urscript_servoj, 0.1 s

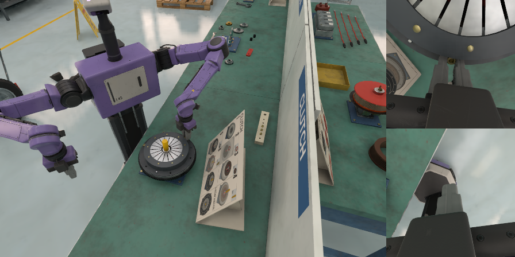R joints 169 80 23 120 -35 -118 85, 399 -370 211, -1 1 -100, -20 -98 0, 0. L joints 114 43 61 120 -56 -84 12, 416 134 94, 0 0 -100, -99 -12 0, 12. Torso joints 760. Base. Camera 1044 -258 927, -57 39 -73, 59 81 -2
servoj([2.9557, 1.4002, 0.4003, 2.0916, -0.6174, -2.0559, 1.4805]) # right
rq_move(255) # right
servoj([1.9918, 0.7560, 1.0639, 2.1022, -0.9833, -1.4712, 0.2123]) # left
rq_move(222) # left
set_torso([0.760])
set_base([0.000, 0.000, 0.0000])

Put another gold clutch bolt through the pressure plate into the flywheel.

servoj([2.9546, 1.3984, 0.4010, 2.0906, -0.6167, -2.0547, 1.4795]) # right
servoj([1.9901, 0.7553, 1.0631, 2.1020, -0.9860, -1.4695, 0.2125]) # left
rq_move(182) # left
set_base([0.000, 0.000, -0.0001])
